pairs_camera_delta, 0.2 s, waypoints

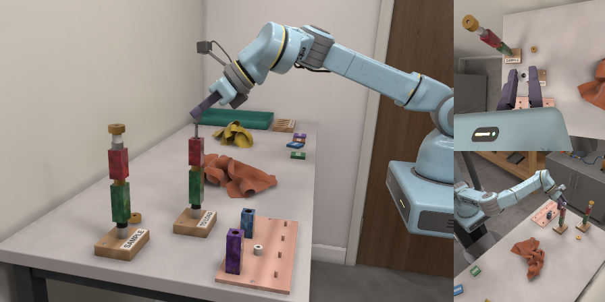R -57 -83 758, -78 58 23, 9 -26 96, 18. Base. Camera 399, 3 -96 -29

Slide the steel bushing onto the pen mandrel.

position x=+0 y=+10 z=+5 rotation rx=-1.6 ry=-0.1 rz=+0.1 grip=-18 | base forward=+0 left=+0 turn_left=+0.0
